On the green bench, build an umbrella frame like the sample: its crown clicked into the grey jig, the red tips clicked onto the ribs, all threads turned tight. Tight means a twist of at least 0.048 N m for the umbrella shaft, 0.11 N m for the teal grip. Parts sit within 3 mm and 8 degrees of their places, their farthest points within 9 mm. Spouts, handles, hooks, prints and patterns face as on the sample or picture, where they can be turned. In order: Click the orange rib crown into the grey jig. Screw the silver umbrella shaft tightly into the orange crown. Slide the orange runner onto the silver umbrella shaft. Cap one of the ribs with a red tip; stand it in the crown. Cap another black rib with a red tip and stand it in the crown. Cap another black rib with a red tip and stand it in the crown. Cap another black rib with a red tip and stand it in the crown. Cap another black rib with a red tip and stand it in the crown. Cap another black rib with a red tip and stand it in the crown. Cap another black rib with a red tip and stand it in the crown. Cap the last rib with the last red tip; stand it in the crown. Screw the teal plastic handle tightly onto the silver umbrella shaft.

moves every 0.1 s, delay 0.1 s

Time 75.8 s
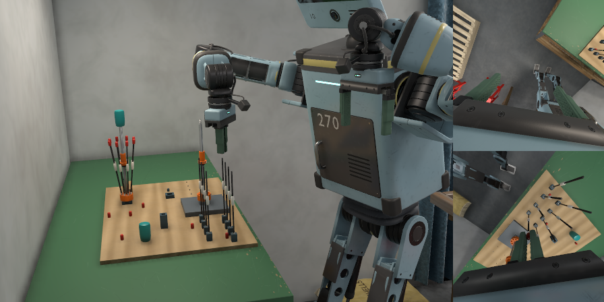C515 R492597627500600499459500409008e483538704 L572562534499600500450500586110e639539509

R500508500
R500509500500500500500
R500509500
R500509500e500501499
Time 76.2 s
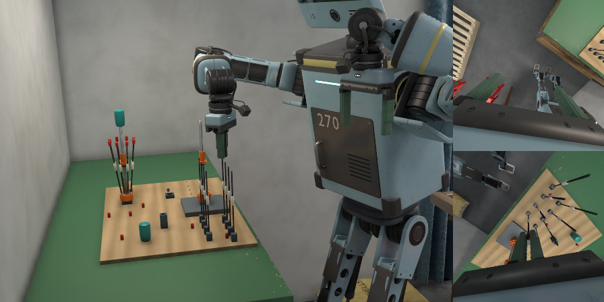C515 R492601627500600499459499409008e482540704 L572562534499600500450500586110e639539509

R500510501
R499508501
R499506501
hold
hold
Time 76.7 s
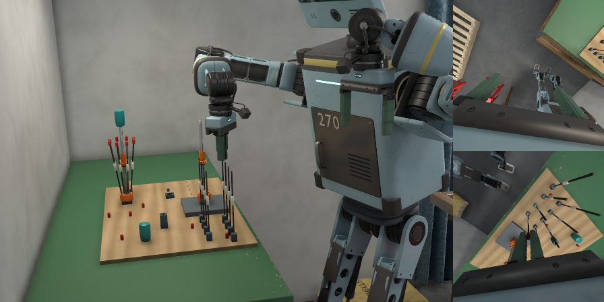C515 R492602627500600498459498409008e483540704 L572562534499600500450500586110e639539509

R500495501
R500485501
R500477500
R500476504
R498483514499499500500
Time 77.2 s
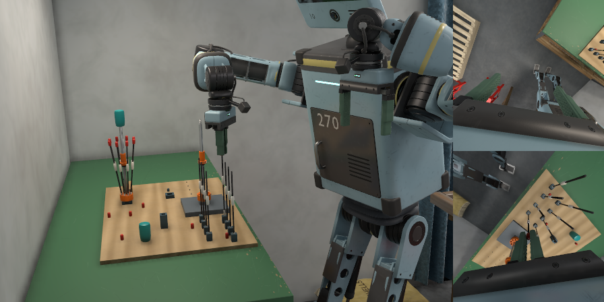C515 R492596628500600499459499409008e483537705 L571562534499600500450500586110e639539509

R495489526
R492492540499499500500
R491491550498498500500
R491491554497498501500e518506561
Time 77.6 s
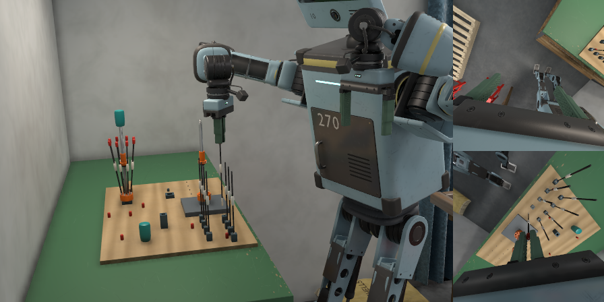C515 R490590641499600497460497408008e486538723 L571562534499600500450500586110e639539509

R489492554496497501500
R485494551495495501500
R482495547493494501500
R482497538493495502500
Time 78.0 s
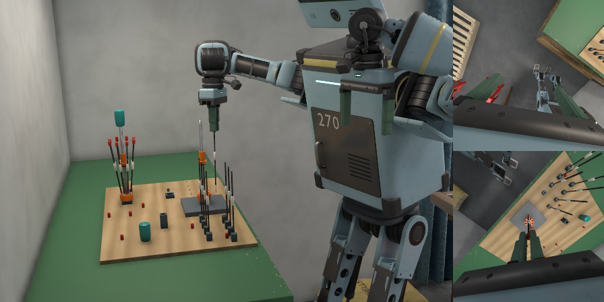C515 R484587664498599489466489407008e498544748 L572562534499600500450500586110e639539509

R484500527494496502500
R489505513496497501500
R494509504
R498508500
